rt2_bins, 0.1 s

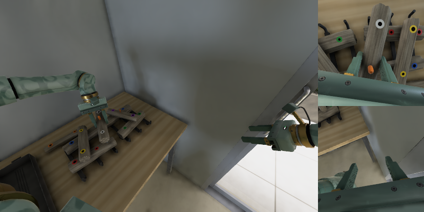R 521 -216 193, 34 61 -71, 87 -49 0, 66. L 402 423 138, -24 -26 -94, -74 67 0, 39. Base. Head 20 41. Camera 147 29 578, 71 25 -66, 34 -94 0

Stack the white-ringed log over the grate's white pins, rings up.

0 128 128 128 128 128 128 101 128 128 125 128 128 128 187 128 128 128 128 128
